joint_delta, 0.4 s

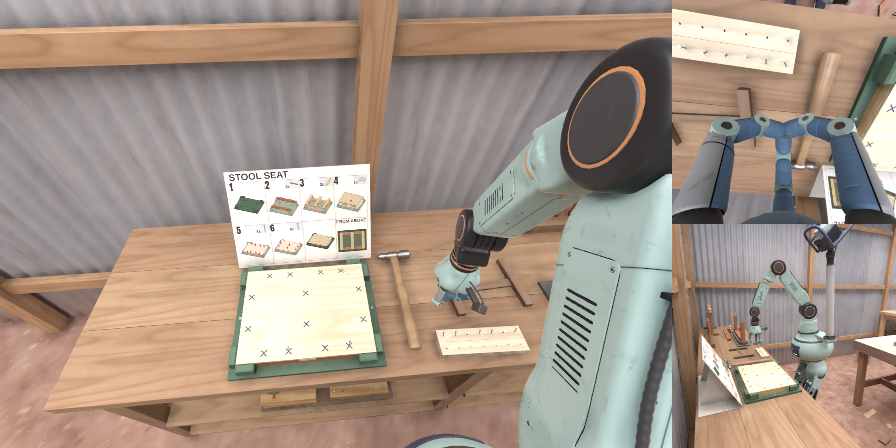R joints 14 27 126 2 23 -81, 374 -96 903, -1 -1 -100, 41 91 -1, 0, tips 0 -6 131, 6 3 132, -6 3 132. Torso joints 313. Base. Head -5 48. Camera 48 203 1564, 67 -6 -74, -9 -100 0

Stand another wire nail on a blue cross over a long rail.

R371526438486532335517t500517485i477488475m523488475
